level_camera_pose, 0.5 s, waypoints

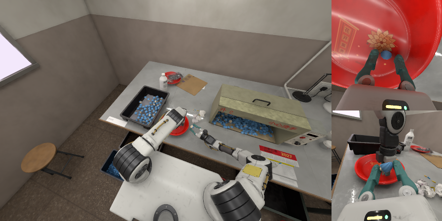R 217 795 428, -71 -1 70, 64 -40 65, 27. L 130 900 523, 1 100 3, 97 0 -24, 36. Camera 1676, 0 80 60, 100 0 0
R554699357429499570564460565027 L533725381501600503597500476036

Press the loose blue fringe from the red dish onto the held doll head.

R554699357428499570564460565000 L533727381501600504597500476036
